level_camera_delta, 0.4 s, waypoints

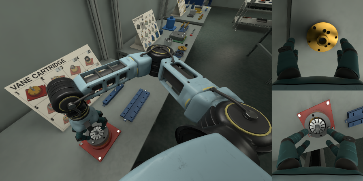R -170 425 161, 0 100 0, 77 0 64, 46, tips 18 -31 131, 19 31 131, -19 32 131, -19 -31 131. L -580 525 -182, 0 100 0, 18 0 98, 112, tips 18 66 131, 19 -66 132, -19 -66 132, -19 66 131. Base. Camera 572, 0 76 65, 100 0 0

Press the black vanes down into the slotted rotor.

R448505529500516500499t500499500i500500500m500500500r500500500 L500500500t500500500i500499500r500500500 B500500500
